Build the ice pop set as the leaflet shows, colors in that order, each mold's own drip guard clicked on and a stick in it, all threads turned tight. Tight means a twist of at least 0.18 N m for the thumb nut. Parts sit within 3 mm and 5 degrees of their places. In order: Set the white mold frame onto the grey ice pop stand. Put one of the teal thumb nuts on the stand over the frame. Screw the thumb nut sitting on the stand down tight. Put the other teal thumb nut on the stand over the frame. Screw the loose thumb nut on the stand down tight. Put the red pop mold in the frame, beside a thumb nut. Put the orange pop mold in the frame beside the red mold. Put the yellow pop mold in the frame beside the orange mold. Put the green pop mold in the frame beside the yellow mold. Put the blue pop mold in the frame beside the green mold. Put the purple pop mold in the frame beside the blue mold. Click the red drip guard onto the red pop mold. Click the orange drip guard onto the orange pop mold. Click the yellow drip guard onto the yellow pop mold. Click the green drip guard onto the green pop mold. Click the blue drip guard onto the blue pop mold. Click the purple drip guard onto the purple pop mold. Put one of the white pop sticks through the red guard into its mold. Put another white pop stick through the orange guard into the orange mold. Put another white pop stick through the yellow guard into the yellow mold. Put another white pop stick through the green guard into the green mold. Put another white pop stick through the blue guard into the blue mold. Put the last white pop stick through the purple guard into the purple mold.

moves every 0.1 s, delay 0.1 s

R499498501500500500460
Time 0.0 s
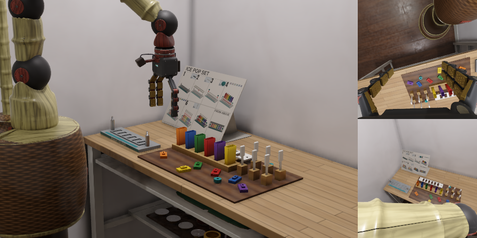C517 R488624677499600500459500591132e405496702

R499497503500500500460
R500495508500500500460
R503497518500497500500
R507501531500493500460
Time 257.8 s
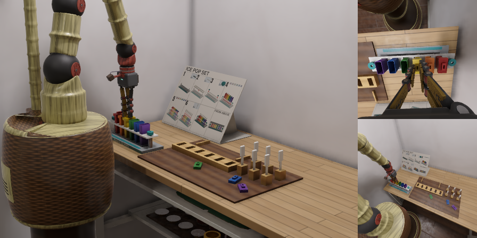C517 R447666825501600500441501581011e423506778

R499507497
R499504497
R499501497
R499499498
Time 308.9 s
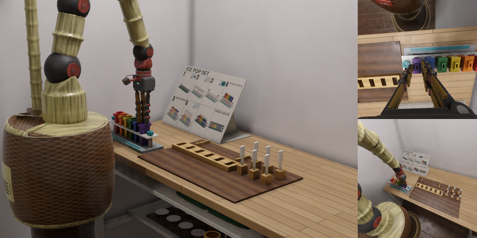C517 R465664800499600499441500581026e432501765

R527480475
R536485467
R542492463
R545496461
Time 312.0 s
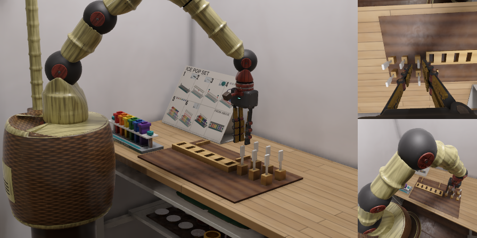C517 R557662722500600500439500579030e478521725

hold
R499498501
hold
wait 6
R498504500500500500496
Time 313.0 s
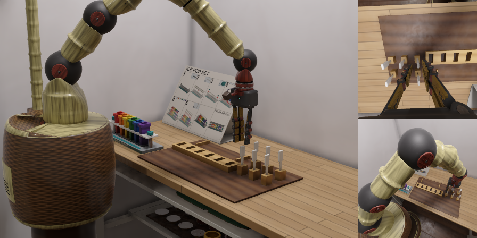C517 R557661723500600500439500579030e478521725

R498510500
R498517500
R499518500
R499515500
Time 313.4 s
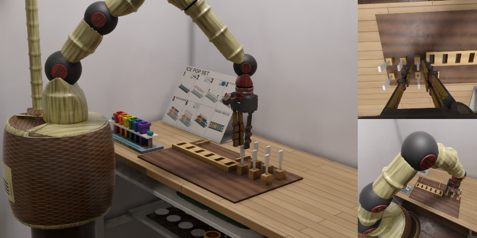C517 R557668723499600500439499579026e481525725

R499509501
R498503501
R498500501
hold
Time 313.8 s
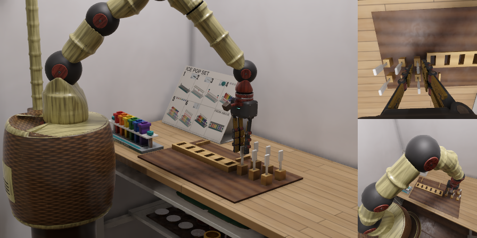C517 R557671723499600500439500579026e482526725

R499498500500500499474
hold
hold
hold
hold
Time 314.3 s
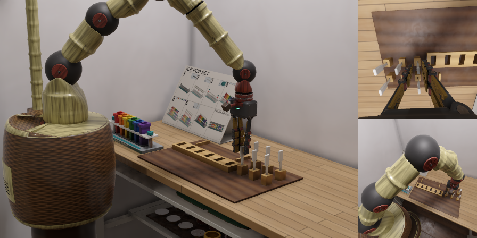C517 R557671723500600500439500579024e482526725

hold
hold
hold
hold
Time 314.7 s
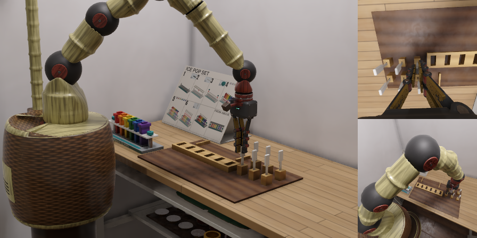C517 R557671723500600500439500579007e482526725

hold
hold
R499493500
R499486500
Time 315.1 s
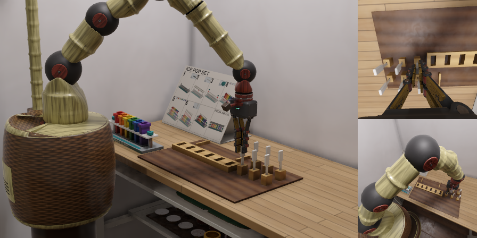C517 R557671723500600500439500579007e482526725

R499476501
R496469502
R490467509
R482470517
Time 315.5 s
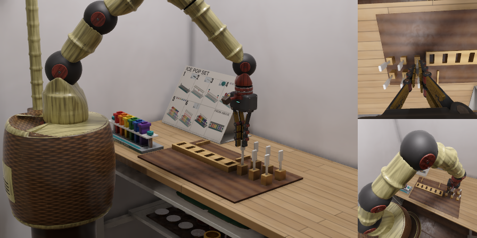C517 R556661723501600500439500579007e476520726

R472477526
R467482532500500501500
R462487536
R460489538
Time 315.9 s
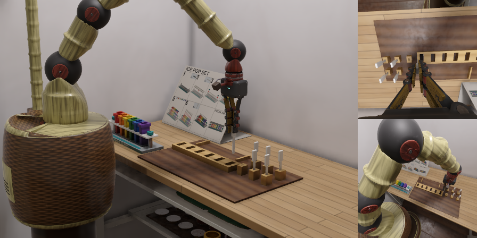C517 R545653734501600500439501579007e466511732

R459491539e479484518
R458492540e479485518
R458493540e479487518
R457494540501501501500e478489517
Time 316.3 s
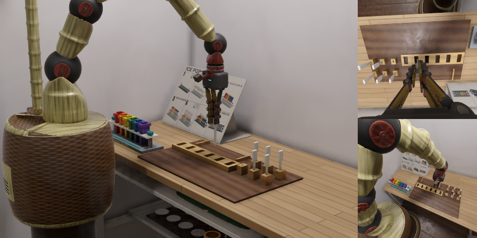C517 R529650750501600499439501579007e455504739

R457493540e478489517
R458492540
R458492540
R458493540
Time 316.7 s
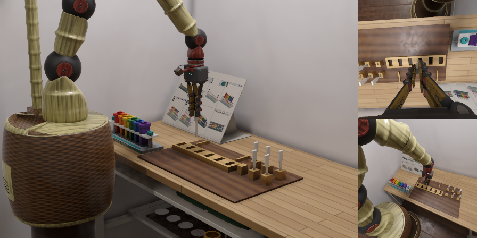C517 R512647766501600499439501580007e444499745

R458493540
R458493539
R458493539501501500500
R458493539
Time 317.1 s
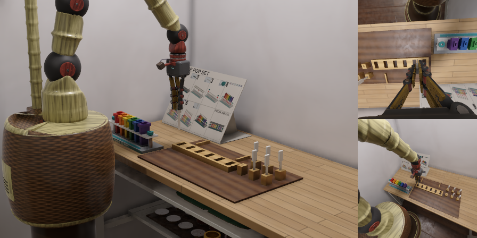C517 R495645783501600499440501580007e434496750

R458492539
R459492539
R458493539
R458493539
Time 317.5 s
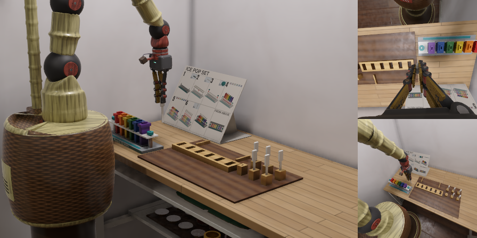C517 R479642799502600499440502580007e425494754

R458492540
R458492540
R458492539
R458493539
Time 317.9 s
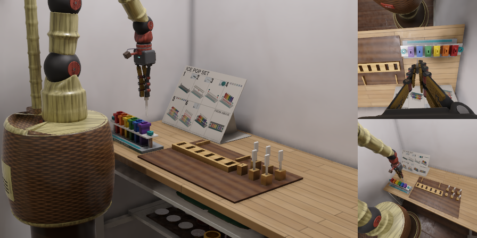C517 R462640815502600499440502580007e418494758

R459493539501501502500
R460494538
R464495534
R468497530
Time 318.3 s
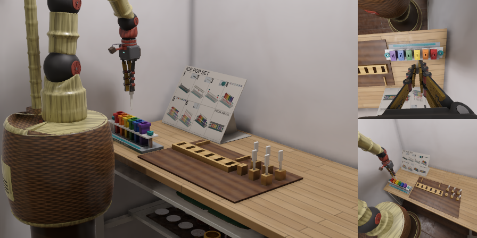C517 R446638831501600499441502581007e414495764

R474499524
R479502519
R487503512
R493503506
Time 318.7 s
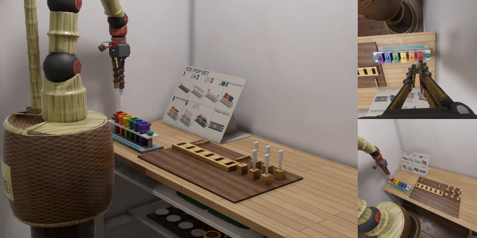C517 R436639840501600499441501581007e411496769

R498502501
hold
hold
hold
